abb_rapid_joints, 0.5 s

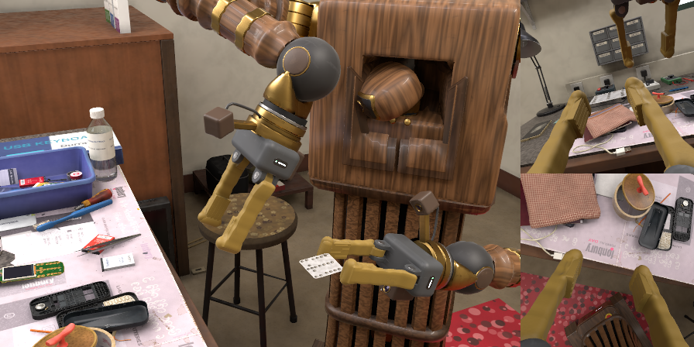R joints 118 19 62 99 -95 -84 -60, 530 -144 186, 38 -37 -85, -70 -71 0, 52. L joints 14 20 141 109 -162 3 -174, 491 -5 148, 68 -67 31, -70 -71 0, 39. Torso joints 319. Camera 1054 120 521, -84 -34 -41, -38 93 0
T_ROB_R: MoveAbsJ [118.0,19.3,61.8,99.0,-95.4,-84.0,-59.6], vmax, fine, tool0;
T_ROB_R: g_MoveTo 51.6;
T_ROB_L: MoveAbsJ [13.9,20.0,140.7,109.0,-161.6,2.6,-174.1], vmax, fine, tool0;
T_ROB_L: g_MoveTo 38.5;
Set_torso [318.9];

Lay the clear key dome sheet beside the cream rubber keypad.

T_ROB_R: MoveAbsJ [114.2,5.0,66.2,85.8,-90.8,-86.0,-58.6], vmax, fine, tool0;
T_ROB_L: MoveAbsJ [14.0,19.9,140.7,109.0,-161.6,2.6,-174.2], vmax, fine, tool0;
T_ROB_L: g_MoveTo 28.9;
